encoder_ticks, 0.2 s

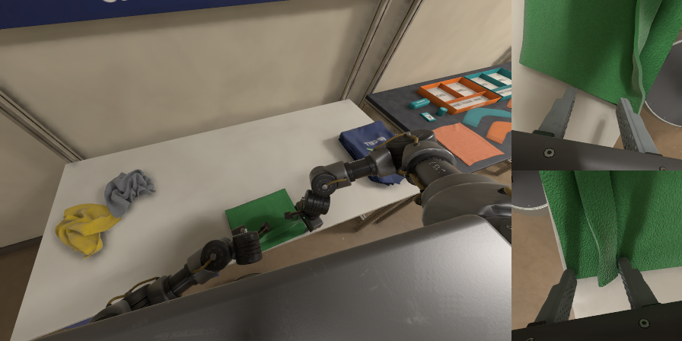R joints 60 41 -112 110 -55 -35 51, 333 -277 842, 1 0 -100, 98 20 1, 50. L joints 13 5 -68 106 -25 -103 13, 313 -12 887, 34 7 -94, -92 -19 -35, 48. Torso joints 918. Base. Head -14 54. Camera 120 -18 1604, 56 -14 -81, -25 -97 0
2728,2519,772,3298,1419,1648,2623,50,2198,2109,1277,3258,1767,870,2198,48,918,0,0,2048,1886,2667

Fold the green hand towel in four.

2723,2526,766,3314,1422,1635,2628,50,2198,2109,1277,3258,1767,870,2198,48,918,0,0,2048,1885,2667
